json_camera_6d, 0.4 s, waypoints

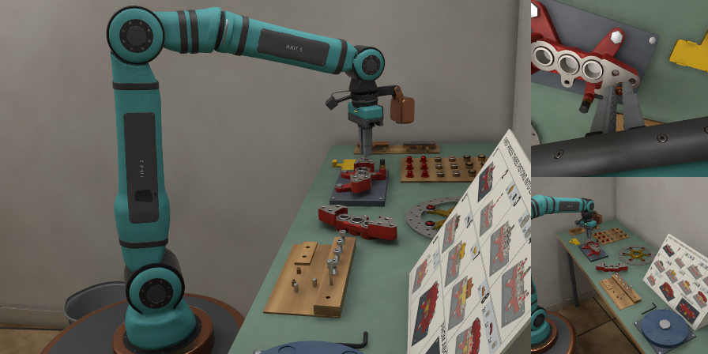R 260 -69 1439, 8 94 32, -26 -29 92, 10. Camera 505, -9 -94 -32
{"arm": {"position": [0.260, -0.069, 1.439], "rotation": [-0.962, 0.160, -0.222, -0.260, -0.285, 0.922], "gripper": 0.010}}

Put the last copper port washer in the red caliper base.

{"arm": {"position": [0.261, -0.064, 1.442], "rotation": [-0.960, 0.169, -0.224, -0.266, -0.287, 0.920], "gripper": 0.000}}
